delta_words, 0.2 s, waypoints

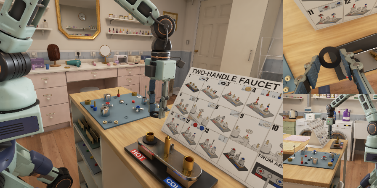R 64 237 545, 0 100 0, 58 0 -82, 46. Base. Camera 362, 1 31 95, 100 -3 0

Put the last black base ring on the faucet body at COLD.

R right 18 up 6 near 52 ccw 1 close 5 B500500500
